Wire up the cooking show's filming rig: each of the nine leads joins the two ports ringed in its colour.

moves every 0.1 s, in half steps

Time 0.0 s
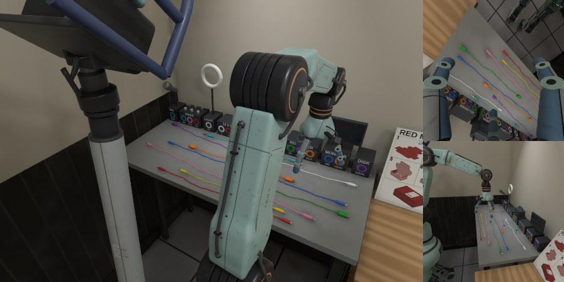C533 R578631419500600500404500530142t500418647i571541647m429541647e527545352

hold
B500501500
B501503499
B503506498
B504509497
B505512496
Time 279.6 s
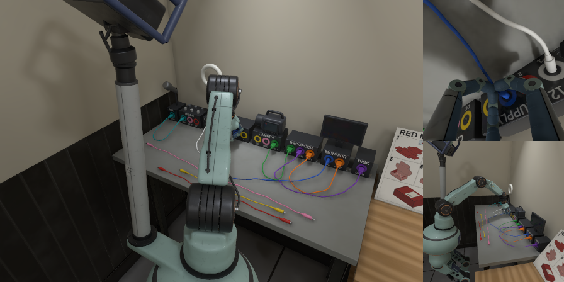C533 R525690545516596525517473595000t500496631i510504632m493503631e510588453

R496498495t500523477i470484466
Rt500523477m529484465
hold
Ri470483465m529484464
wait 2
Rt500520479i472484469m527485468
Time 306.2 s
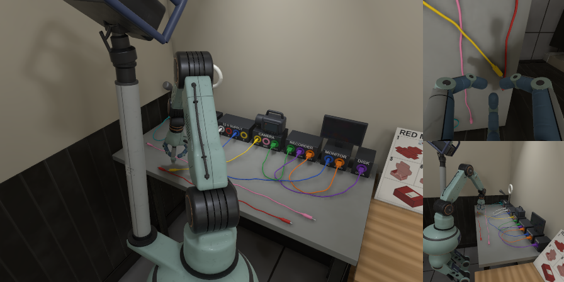C533 R456684493484599498413485453025t500479632i517510632m482510633e489564434

R502550497
R502554497
R501546498
R501534498
R500522500
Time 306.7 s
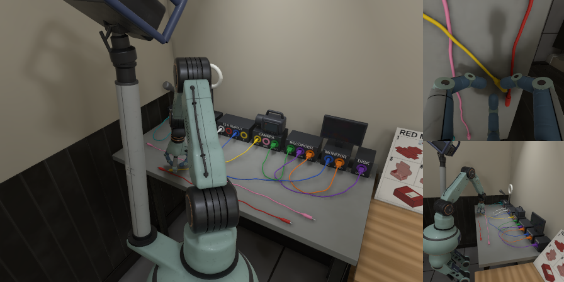C533 R456696493485599499413486453027t500478632i518511633m481511633e488570440

R500518500
R500514500
R500510500
R500508500
Rt500499502
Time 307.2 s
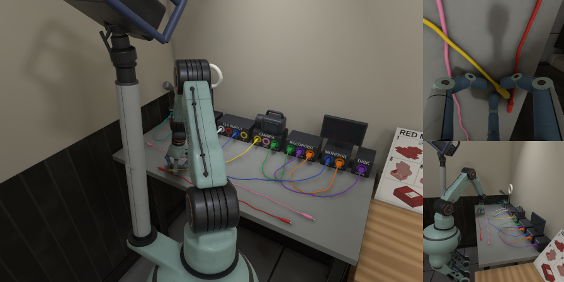C533 R456699493485599499413486453027t500479631i518511633m481511633e487572441

hold
Rt500498503
hold
Rt500502503i496497500m505497500
Rt500503502
Ri496498500
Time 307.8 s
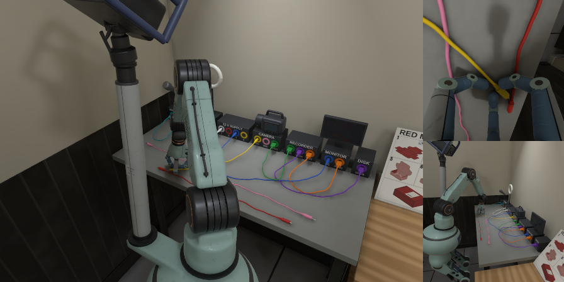C533 R457699493485599500413487453019t500483631i515509633m485509633e487571441

Rt500502501i495498500m505497500
Rt500502502i496498500m505497500
Ri496497500m505497500
Rt500502502i500500499m500500499
Rt500503501
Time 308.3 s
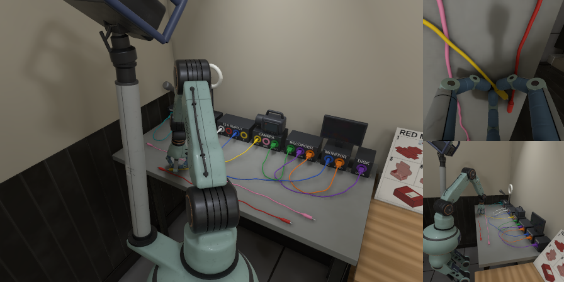C533 R456699493485599500413487453012t500486632i513507633m488506633e487572441

Rt500503501i501501499
Rt500503501
Rt500503501
Rt500503501
Rt500503501
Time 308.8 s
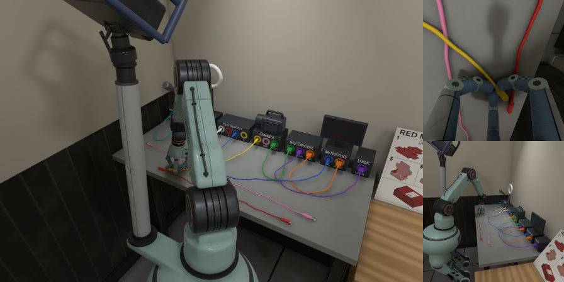C533 R456699493485599499413486453010t500492631i514508632m487507632e487572441

Rt500503501
Rt500503501
Rt500503501
Rt500504501
Rt500504501
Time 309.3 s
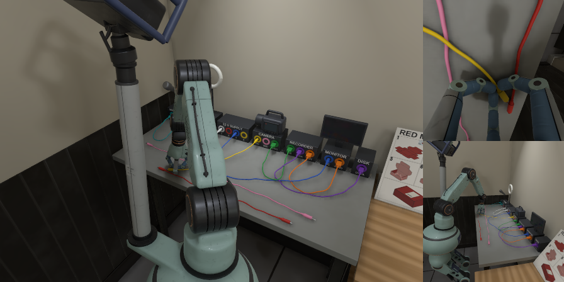C533 R456699493485599499413486453007t500497632i514509632m487507632e487572441

Rt500502500
Rt500508493i487492491m513493491
Rt500516484i476485478m524486478
Rt500522477i470482466m529484467
Rt500519482i475484473m524486475
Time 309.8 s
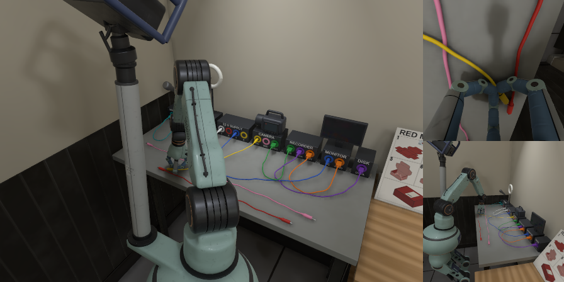C533 R456699493485599499413486452000t500500630i509508630m492505629e487572441

Rt500516487i479486480m520488481
Rt500515488i480486482m520488482
R498494499t500515487i480486481
R500486500t500516487m520488481
R500476500t500516486i479486480
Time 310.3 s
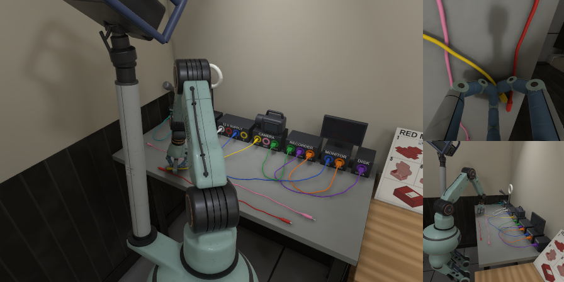C533 R456697493485599499413486453000t500499631i510508631m492505630e488571441

R500466500
R500450500
R500438500
R500436500
R500442500
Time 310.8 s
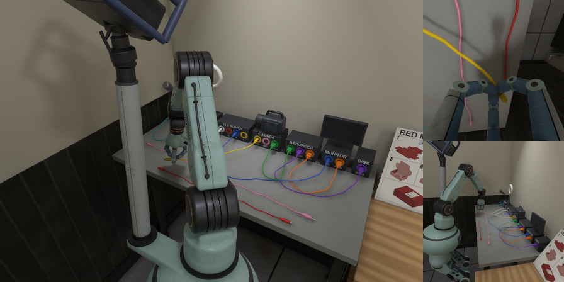C533 R456682493485599499413486453000t500499631i510508631m492505630e490564434

R500456500
R500472500
R500484500
R497492500
hold
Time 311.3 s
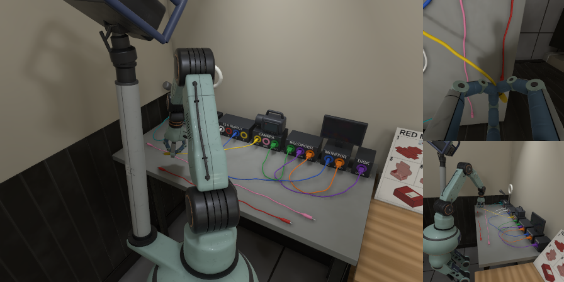C533 R456677493485599499413486453000t500499631i510508631m492505630e491561430

R500498500
hold
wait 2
R504500501500502500500
R508500503500508500500
R517500507500516497500
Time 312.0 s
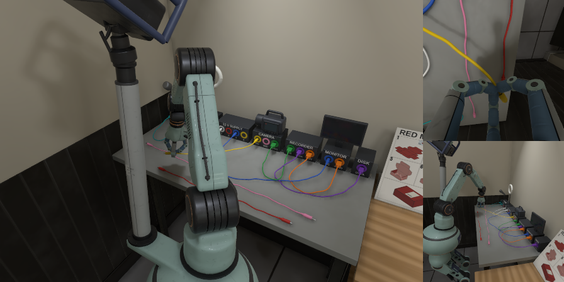C533 R458676493485599500411486456000t500499631i510508631m492505630e491561430

R525500510500522497500
R533500512501528496500
R539502514499534494500
R542502518499536494500
R542500518501536496500
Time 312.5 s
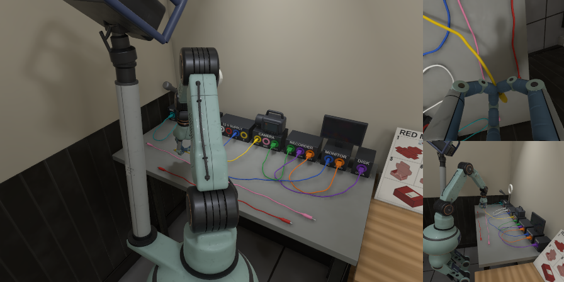C533 R468677497490599503402490484000t500500631i510508631m492505630e494561431

R540500516501536496500
R541500515501536496500
R543500516501536496500
R540500516502536497500
R540500516502538497500
